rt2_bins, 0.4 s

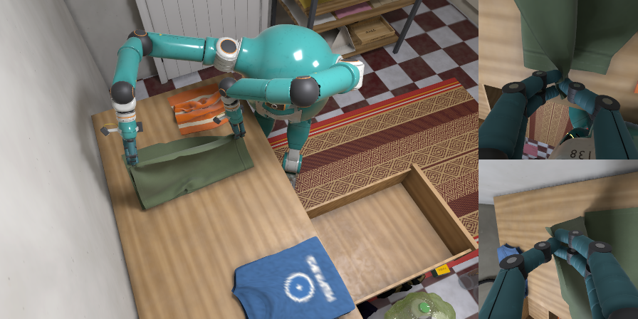R 597 -405 1074, 55 14 -83, -63 -58 -52, 0, tips 0 -6 144, 12 4 147, -12 1 146. L 299 -129 920, 15 15 -98, -71 -67 -21, 0, tips 0 9 145, 12 -4 146, -12 -5 145. Base. Camera 1066 135 2103, -48 -16 -86, -28 96 -2

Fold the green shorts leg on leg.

0 129 131 139 136 119 128 255 128 128 128 128 128 128 128 128 128 129 127 131 131 125 128 255 128 128 128 128 128 128 128 128 128 128 128 128
